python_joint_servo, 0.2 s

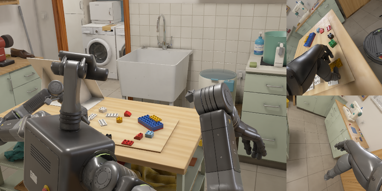R joints 145 89 -78 122 95 -111 42, 329 -406 233, 0 0 -100, 98 -20 0, 96, tips 15 -12 123, 21 106 124, 4 106 125, -13 107 122, -28 104 102. L joints 147 118 -111 126 111 -91 -39, 284 393 29, 0 0 -100, -54 84 0, 21, tips 17 -22 106, 17 -72 108, 6 -44 74, -10 -40 66, -21 -39 59. Torso joints 166. Base. Camera -296 -776 687, 60 71 -36, 76 -65 -3
right.servo_j([2.535, 1.549, -1.355, 2.132, 1.666, -1.932, 0.741])
right.gripper.move(0.096)
right.move_thumb(0.015, -0.012, 0.123)
right.move_index(0.021, 0.106, 0.124)
right.move_middle(0.004, 0.106, 0.125)
right.move_ring(-0.013, 0.107, 0.122)
right.move_little(-0.028, 0.104, 0.102)
left.servo_j([2.562, 2.055, -1.939, 2.205, 1.942, -1.581, -0.688])
left.gripper.move(0.021)
left.move_thumb(0.017, -0.022, 0.106)
left.move_index(0.017, -0.072, 0.108)
left.move_middle(0.006, -0.044, 0.074)
left.move_ring(-0.010, -0.040, 0.066)
left.move_little(-0.021, -0.039, 0.059)
torso.move(0.166)
base.move(0.000, 0.000, 0.000)

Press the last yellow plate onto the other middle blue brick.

left.servo_j([2.539, 2.073, -1.976, 2.210, 1.910, -1.540, -0.719])
left.move_ring(-0.010, -0.041, 0.066)
